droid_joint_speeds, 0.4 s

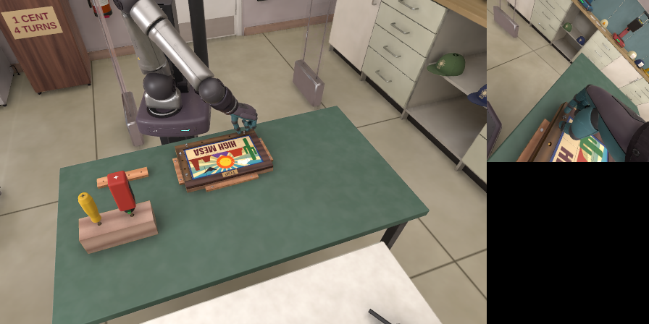R joints 7 12 54 121 37 44 -95, 235 312 895, 0 0 -100, -41 91 0, 9, tips 15 29 125, 15 62 125, 6 44 73, -10 40 65, -22 39 58. Torso joints 557. Base. Camera 1136 291 1675, -69 1 -73, 2 100 0

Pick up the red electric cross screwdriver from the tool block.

[0.02, -0.05, 0.01, -0.02, 0.02, 0.06, 0.01, 0.91, 0.000, 0.000, 0.000, 0.000, 0.000, 0.000, 0.000, 0.000, 0.000, 0.000, 0.000, 0.000, 0.000, 0.000, 0.000, 0.000, 0.000, 0.000, 0.000]
